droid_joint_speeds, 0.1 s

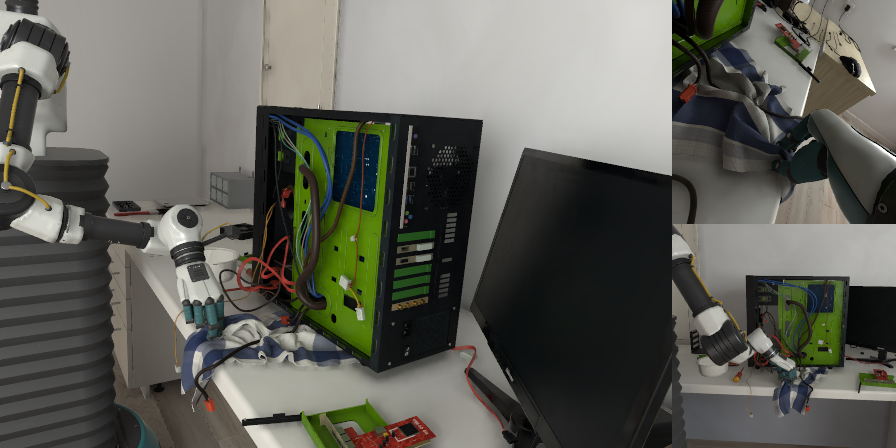R joints -21 34 99 -7 -78 107, 277 -517 757, 10 -2 -99, -1 -100 2, 2, tips 15 35 126, 25 50 126, 7 54 126, -10 41 66, -22 39 60. Torso joints 383. Camera -17 -1414 1188, 52 83 -21, 85 -52 6

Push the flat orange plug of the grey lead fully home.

[0.00, 0.00, 0.00, 0.00, 0.00, 0.00, 1.00, -0.001, 0.010, -0.004, 0.000, 0.000, 0.000, 0.000, 0.000, 0.000, 0.000, 0.000, 0.000, 0.000, 0.000, 0.000, 0.000]
